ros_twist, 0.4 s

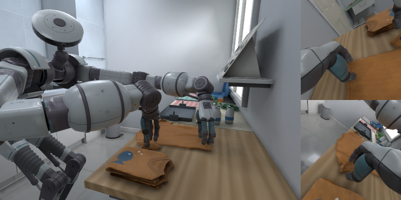R 711 -197 45, 1 2 -100, 14 99 2, 45, tips 22 25 153, 30 91 155, 6 91 154. L 946 -132 47, 0 -2 -100, -16 99 -2, 50, tips 21 -23 153, 30 -93 155, 6 -93 154. Base. Camera 816 -886 358, -15 97 -19, 99 15 1

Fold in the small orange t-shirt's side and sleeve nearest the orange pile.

right_twist: {linear: {x: 0.002, y: 0.002, z: -0.023}, angular: {x: -0.01, y: 0.01, z: 0.02}}
right_gripper: {position: 0.045}
right_thumb: {thumb_x: 0.000, thumb_y: 0.000, thumb_z: 0.000}
right_index: {index_x: 0.000, index_y: 0.000, index_z: 0.000}
right_middle: {middle_x: 0.000, middle_y: 0.000, middle_z: 0.000}
left_twist: {linear: {x: 0.006, y: -0.031, z: -0.030}, angular: {x: 0.01, y: 0.00, z: 0.03}}
left_gripper: {position: 0.050}
left_thumb: {thumb_x: 0.000, thumb_y: 0.000, thumb_z: 0.000}
left_index: {index_x: 0.000, index_y: 0.000, index_z: 0.000}
left_middle: {middle_x: 0.000, middle_y: 0.000, middle_z: 0.000}
cmd_vel: {linear: {x: 0.000, y: 0.000}, angular: {z: 0.000}}
